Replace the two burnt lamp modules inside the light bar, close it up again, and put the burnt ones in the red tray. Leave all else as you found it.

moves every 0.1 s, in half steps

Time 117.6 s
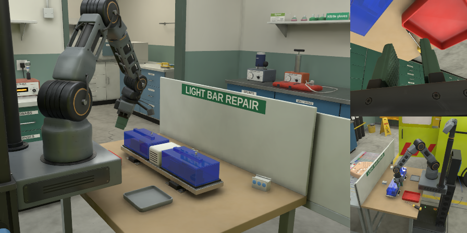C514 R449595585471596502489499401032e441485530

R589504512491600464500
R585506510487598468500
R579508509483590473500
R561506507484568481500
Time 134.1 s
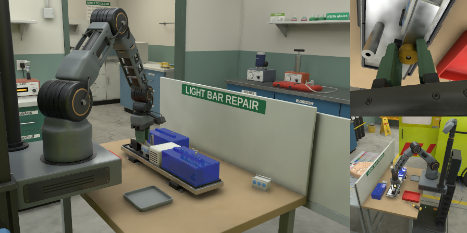C514 R469609586500600500466500406024e447493538

R500500500500386500500
R500500500500386500500
R500500500500386500500
R500500500500384500500
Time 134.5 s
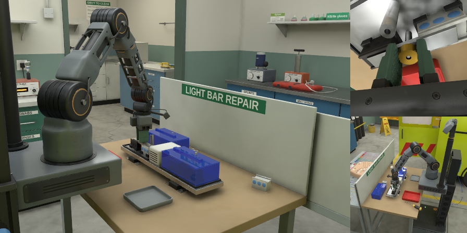C514 R469609586500600500548500412024e447493538

R500500500500384500500
R501500498501386498500
R501500498501386498500
R501500498500386500500
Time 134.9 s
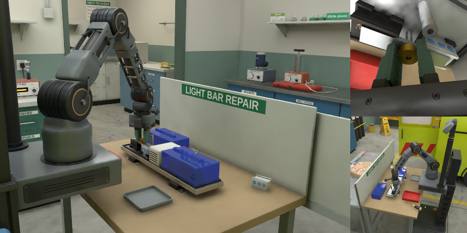C514 R469609586500600500597500477024e447493538

R501500498500386500500
R501500498500384500500
R501500498500384500500
R501500498500386500500
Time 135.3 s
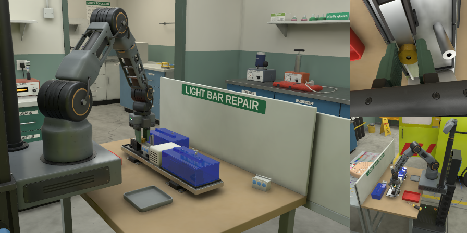C514 R469609586500600500581500558024e447493538

R501500498500386500500
R501500498501386498500
R501500498501386498500
R501500498500386500500
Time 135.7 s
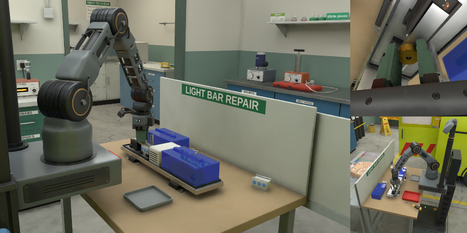C514 R469609586500600500511500599024e447493537

R501500498500386500500
R503500499501386498500
R503500499501384498500
R502500501501392498511
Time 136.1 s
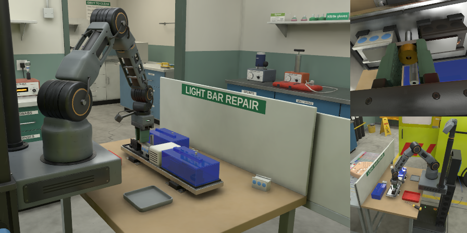C514 R469609586500600500442500581024e447493538

R502500501500430500500
R502500501500478500500
R502500501501540498500
R500500500501588498500
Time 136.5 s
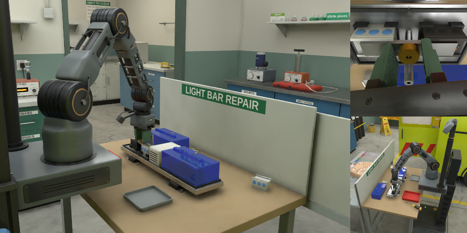C514 R469609586500600500428500569035e447493538

R498498499500610500500
R500500500499616502500
R501500498500616500500
R501500498500614500500
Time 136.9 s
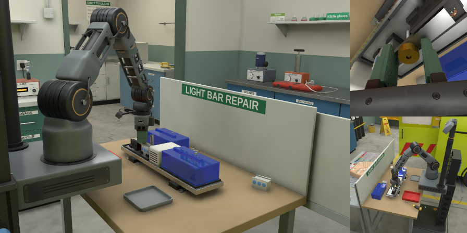C514 R469609586500600500512500599035e447493538

R500500500500614500500
R500500500500616500500
R500500500500616500500
R500500500500614500500
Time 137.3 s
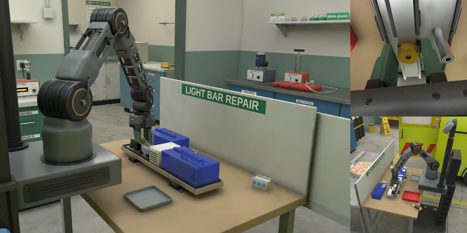C514 R469609586500600500583500556035e446493537

R500500500500614500500
R500500500500616500500
R500500500500614500500
R500500500500614500500
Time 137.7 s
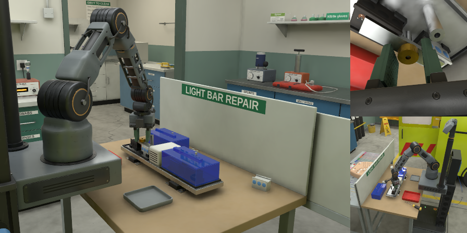C514 R469609586500600499597499476035e446493538

R500500500502614501500
R500498500502616501500
R500498500500616500500
R500500500500614500500
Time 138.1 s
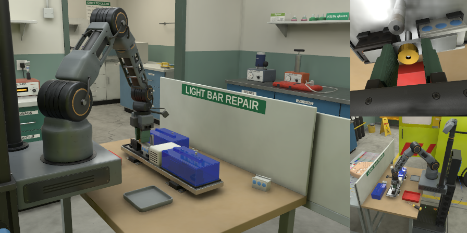C514 R469609586500600500555500416035e446493537

R500502500500614500500
R500500500500614500500
R500500500500614500500
R500500500502616501500
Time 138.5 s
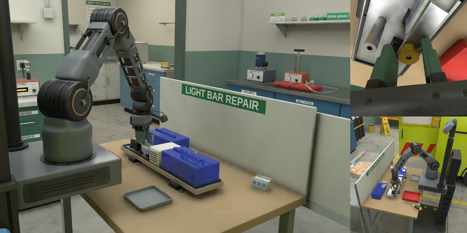C514 R469609586500600499464500407035e446493538

R500500500502616501500
R501500498500614500485
R500500500500614500500
R500500500500606500500
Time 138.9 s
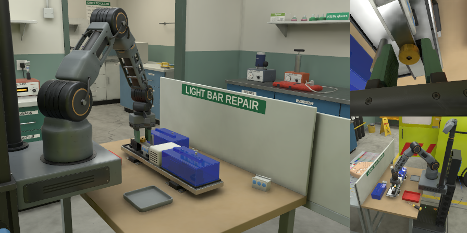C514 R469609586500600500407500464034e447493538

R500500500500568500500
R500500500500526500500
hold
hold
R500500500500500500495
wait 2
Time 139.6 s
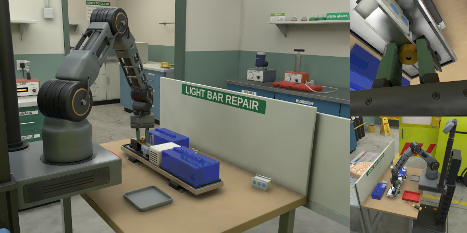C514 R469609586500600500401500484024e446493538

R500498500500452500500
R502498501500406500500
R500498500500388500500
R500498500500386500500
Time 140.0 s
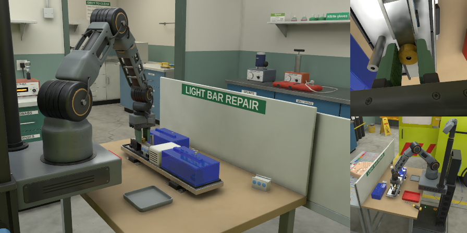C514 R469609586500600500423500436024e447493538

R500498500500386500500
R500498500500386500500
R500498500500386500500
R500498500500386500500
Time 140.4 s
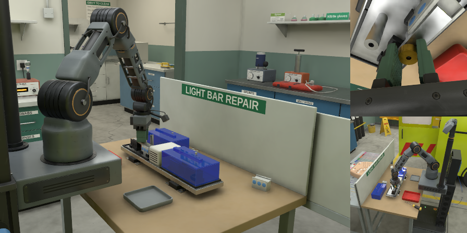C514 R469609586500600500486500401024e447493538

R500498500500384500500
R500498500500384500500
R500498500500386500500
R501498498500386500500
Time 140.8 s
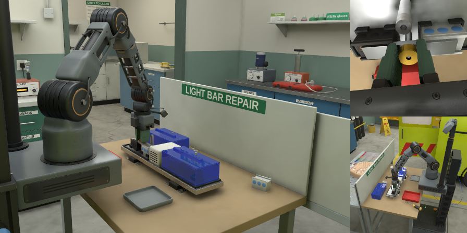C514 R469609586500600500573500431024e447493538

R501498498500386500500
R501498498500386500500
R501498498500386500500
R501498498500384500500
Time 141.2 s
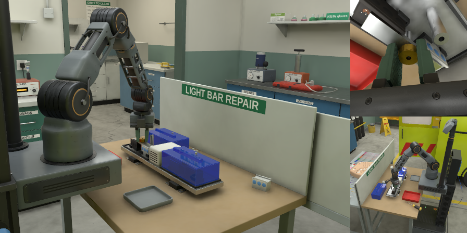C514 R469609586500600500600500498024e447493538

R501498498500384500500
R501498498500386500500
R501498498500386500500
R501498498500386500500
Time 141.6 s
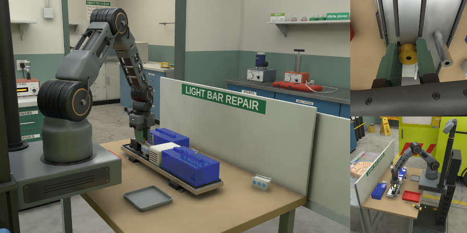C514 R469609586500600499560501580024e446493538

R501498498500386500500
R503498499500386500500
R503498499500384500500
R503498499500386500500
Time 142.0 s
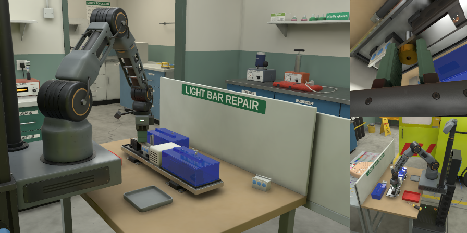C514 R469609586500600499480501598024e446493538

R503498499500386500500
R502498501500392500511
R502498501500430500500
R502498501502478501500
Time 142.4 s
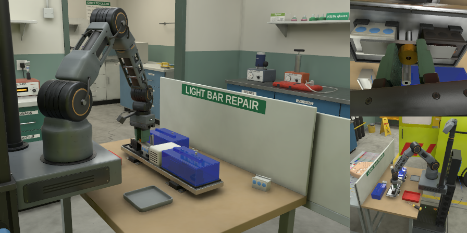C514 R469609586500600499421501561026e446493538

R500500500502540501500
R501502498500588500500
R501500498500610500500
R500500500500614500500
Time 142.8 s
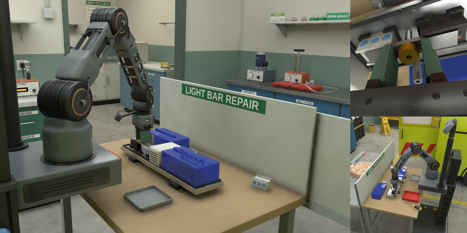C514 R469609586500600500460500592035e447493537

R498500499500616500500
R498500499499616502500
R500500500499614502500
R502500501500614500500
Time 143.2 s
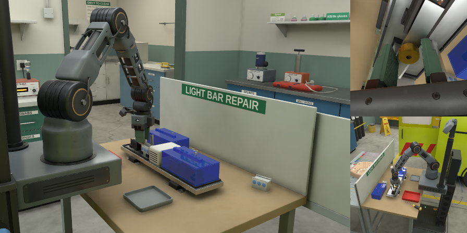C514 R469609586500600500533500594035e447493537

R500500500500614500500
R500500500500616500500
R500500500500616500500
R500500500500614500500
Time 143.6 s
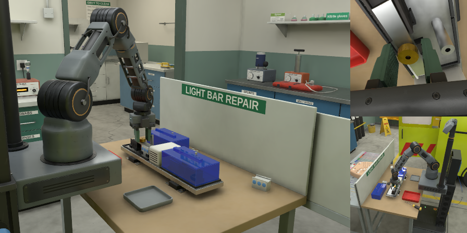C514 R469609586500600500596500528035e446493537

R500498500500614500500
R500498500500614500500
R500500500500614500500
R500500500500614500500
